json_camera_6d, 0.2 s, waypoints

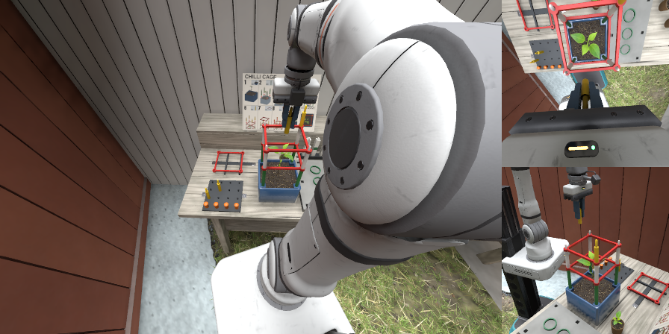R 114 -135 509, -1 68 74, 100 2 -1, 14. Base. Head -18 48. Camera 735, 0 -67 -74
{"arm": {"position": [0.114, -0.135, 0.509], "rotation": [0.022, -0.735, 0.677, 1.000, 0.024, -0.007], "gripper": 0.014}, "base": [0.000, 0.000, 0.000], "head": [-0.313, 0.837]}

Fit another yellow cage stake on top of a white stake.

{"arm": {"position": [0.198, -0.126, 0.519], "rotation": [0.043, -0.736, 0.675, 0.999, 0.026, -0.035], "gripper": 0.000}, "base": [0.000, 0.000, 0.000], "head": [-0.296, 0.839]}
